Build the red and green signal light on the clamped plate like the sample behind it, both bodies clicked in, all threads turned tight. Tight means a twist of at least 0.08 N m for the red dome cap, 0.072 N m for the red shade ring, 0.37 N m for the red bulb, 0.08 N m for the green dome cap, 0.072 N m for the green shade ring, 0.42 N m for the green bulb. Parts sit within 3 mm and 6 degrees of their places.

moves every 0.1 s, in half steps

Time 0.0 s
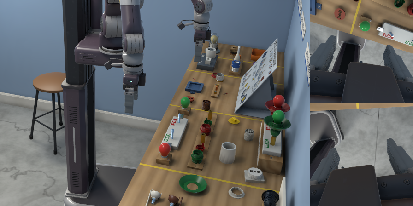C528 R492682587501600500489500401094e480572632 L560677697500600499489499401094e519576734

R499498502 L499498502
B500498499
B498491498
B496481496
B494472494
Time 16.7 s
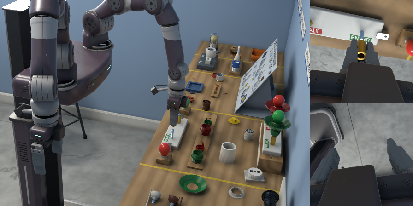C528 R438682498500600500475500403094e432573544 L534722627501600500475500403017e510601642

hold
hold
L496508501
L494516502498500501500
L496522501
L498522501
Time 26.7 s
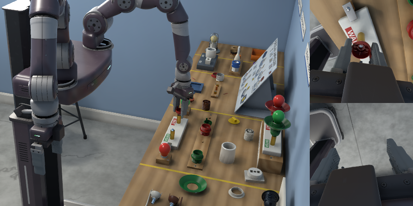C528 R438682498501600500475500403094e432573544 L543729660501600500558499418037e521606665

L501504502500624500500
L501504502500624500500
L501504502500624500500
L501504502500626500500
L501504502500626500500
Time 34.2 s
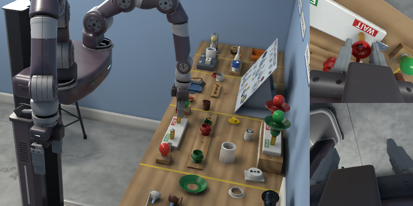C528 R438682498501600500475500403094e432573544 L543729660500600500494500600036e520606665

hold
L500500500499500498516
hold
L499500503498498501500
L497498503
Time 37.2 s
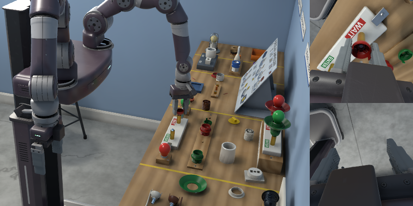C528 R438682498500600500475500403094e432573544 L543729660500600500596500528037e520606665

hold
L501498502500528500500
L501498502500576500497
L501500502500610500500
L501500502498622501500
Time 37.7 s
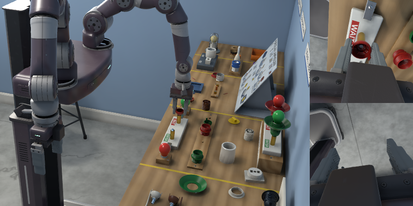C528 R438682498501600500475500403094e432573544 L543729660500600500596500472036e520606665

L501500502498624501500
L501500502498624501500
L501500502500626500500
L501500502499626498500
L501500502497624499500
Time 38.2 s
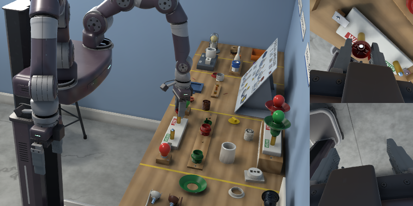C528 R438682498501600500475500403094e432573544 L543729660501600500516500401036e520606665

L501500502498624501500
L501500502500624500500
L501500502500624500500
L501500502500622500500
L501500502500622500500
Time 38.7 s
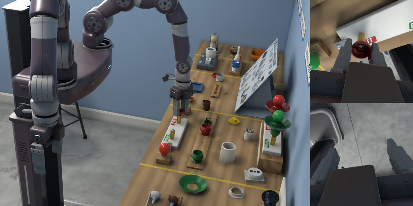C528 R438682498501600500475500403094e432573544 L543729660501600500418501443036e520606665

L500500500498624501500
L500500500498624501500
L500500500500622500500
L500500500500622500500
L500500500498624501500
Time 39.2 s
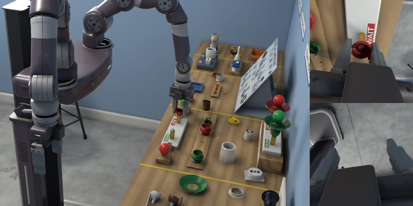C528 R438682498500600500475500403094e432573544 L543729660500600500413500549036e520607665

L500500500498624501500
L500500500499622498500
L501500502499622498500
L500500500498596501500
L500500500498550501500
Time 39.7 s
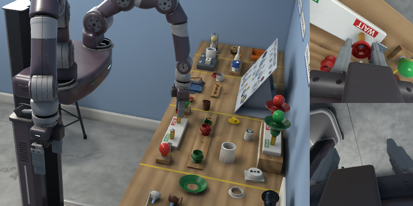C528 R438682498501600500475500403094e432573544 L543729660500600500488500599036e520607665

hold
hold
hold
L501500502499498498516
hold
hold
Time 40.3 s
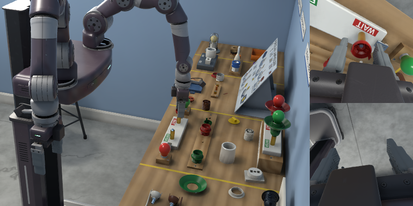C528 R438682498501600500475500403094e432573544 L543729660501600500495500600051e520607665

hold
L496498501500472500500
L496498501500426500500
L498498501500392500500
L499498503500378500500
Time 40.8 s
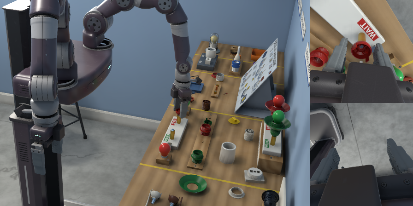C528 R438682498500600500475500403094e432573544 L543729660501600500451501587052e520607665

L499498503500376500500
L499500503500376500500
L499500503500378500500
L498498501500378500500
L498498501500378500500
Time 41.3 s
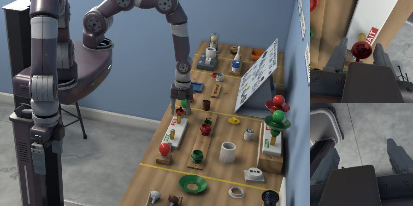C528 R438682498500600500475500403094e432573544 L543729660501600500400501494052e519607665

L499498503500376500500
L499500503500376500500
L499500503500376500500
L496498501500378500500
L497498503500378500500
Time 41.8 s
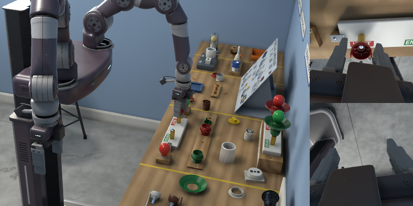C528 R438682498500600500475500403094e432573544 L543730660501600500453500412052e519607665

L499498503500378500500
L499500503500376500500
L498500501500376500500
L498498501500378500500
L498498501500378500500
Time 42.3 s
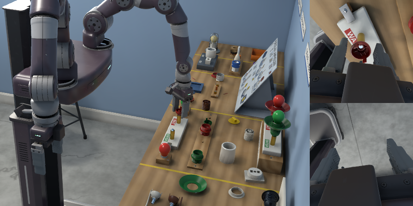C528 R438682498500600500475500403094e432573544 L543729660500600500567500426052e519607665

L499498503500376500500
L499498503499376498500
L501498502499378498500
L499500503500404500482
L499498503500452500500
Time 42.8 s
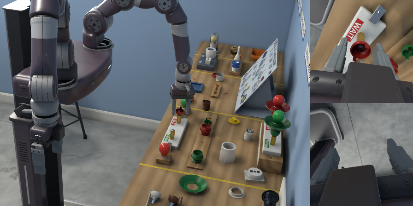C528 R438682498500600500475500403094e432573544 L543729660500600500598500522052e519607665

L498498501
hold
L500498500500528500500
L500498500500574500500
L500498500499610498500
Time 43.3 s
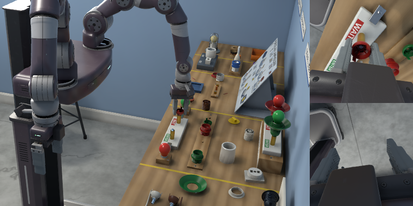C528 R438682498500600500475500403094e432573544 L543730660500600500600500505036e519607665

L500498500499624498500
L500498500500626500500
L501498502500624500500
L501498502498624501500
L501498502498624501500
